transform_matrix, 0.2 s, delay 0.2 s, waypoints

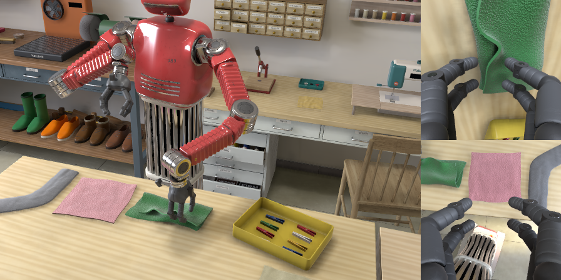R 380 -20 281, 54 19 -82, 34 -94 0, 49, tips 18 -33 146, 18 32 147, -18 33 147, -18 -33 147. L 532 392 55, -18 -2 -98, -98 -11 18, 35, tips 19 26 147, 18 -25 146, -18 -26 146, -18 25 146. Camera 1613 1100 1074, -76 -43 -49, -50 87 2
right matrix: 0.768 0.344 0.540 0.380 0.284 -0.939 0.194 -0.020 0.574 0.004 -0.819 0.281; gripper: 0.049; thumb: 0.018 -0.033 0.146; index: 0.018 0.032 0.147; middle: -0.018 0.033 0.147; ring: -0.018 -0.033 0.147
left matrix: 0.110 -0.978 -0.176 0.532 -0.994 -0.108 -0.019 0.392 0.000 0.177 -0.984 0.055; gripper: 0.035; thumb: 0.019 0.026 0.147; index: 0.018 -0.025 0.146; middle: -0.018 -0.026 0.146; ring: -0.018 0.025 0.146

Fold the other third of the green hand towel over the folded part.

right index: 0.018 0.033 0.147; middle: -0.018 0.033 0.146
left matrix: 0.135 -0.988 -0.078 0.558 -0.991 -0.134 -0.010 0.407 -0.001 0.079 -0.997 0.085; thumb: 0.019 0.027 0.146; middle: -0.018 -0.027 0.146; ring: -0.018 0.026 0.146
